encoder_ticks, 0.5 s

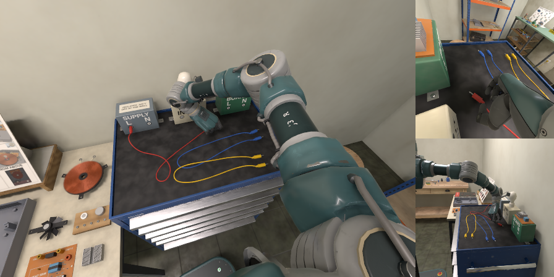R joints 90 25 -124 65 -91 91 11, 597 -262 982, 29 -20 -94, -79 -60 -12, 13, tips 17 27 106, 17 66 107, 6 43 74, -10 40 66, -21 39 60. Torso joints 844. Base. Head -25 52. Camera 124 -35 1559, 56 -26 -79, -42 -91 0
3071,2335,638,2792,1018,3079,2173,13,17,27,106,17,66,107,6,43,74,-10,40,66,-21,39,60,844,0,0,2048,1768,2635

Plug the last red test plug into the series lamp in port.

3029,2323,636,2726,1008,3036,2146,12,17,27,106,17,67,107,6,44,74,-10,40,65,-21,39,60,852,0,0,2048,1768,2635
